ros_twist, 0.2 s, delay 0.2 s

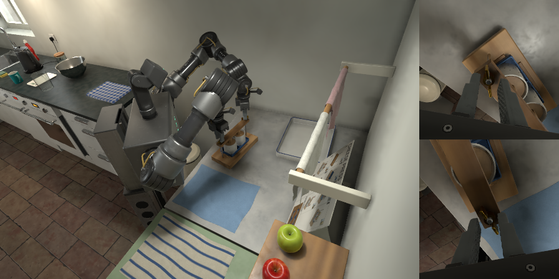R 327 76 179, -1 0 -100, 52 -85 0, 25. L 488 219 180, -1 0 -100, -15 -99 0, 25. Base. Camera 282 -887 1026, -1 75 -66, 98 -12 -14

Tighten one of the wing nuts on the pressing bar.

right_twist: {linear: {x: 0.002, y: 0.000, z: -0.017}, angular: {x: 0.00, y: 0.00, z: 0.00}}
right_gripper: {position: 0.025}
left_twist: {linear: {x: 0.000, y: 0.001, z: -0.017}, angular: {x: 0.00, y: 0.00, z: 0.00}}
left_gripper: {position: 0.025}
cmd_vel: {linear: {x: 0.000, y: 0.000}, angular: {z: 0.00}}
